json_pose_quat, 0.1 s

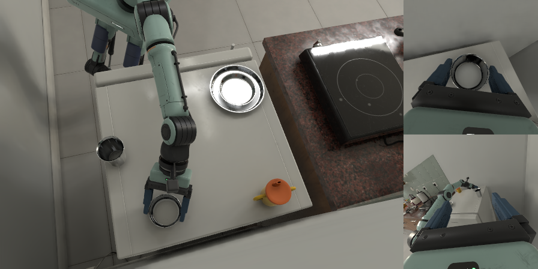R 244 -65 320, 40 91 -7, 89 -41 -20, 94. L 530 653 43, 69 24 -68, 33 -94 0, 83. Camera 576 733 768, -36 -14 -92, -51 86 7
{"right": {"position": [0.244, -0.065, 0.320], "rotation": [0.427, -0.649, -0.336, -0.532], "gripper": 0.094}, "left": {"position": [0.530, 0.653, 0.043], "rotation": [0.067, -0.905, -0.152, -0.392], "gripper": 0.083}}

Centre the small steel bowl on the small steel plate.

{"left": {"position": [0.524, 0.653, 0.062], "rotation": [0.070, -0.904, -0.158, -0.392], "gripper": 0.073}}
